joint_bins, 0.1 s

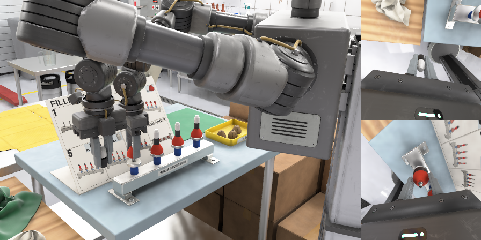R joints 102 -11 -113 84 -66 14 137, 481 58 133, 0 0 -100, 75 -66 0, 39. L joints 115 40 -115 124 -73 11 140, 445 270 213, 1 0 -100, -54 -84 0, 17. Torso joints 807. Base. Camera -2 928 615, 34 -87 -36, -93 -36 0

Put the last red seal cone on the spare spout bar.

126 128 127 127 129 127 128 58 128 128 128 128 128 128 128 19 128 128 128 128
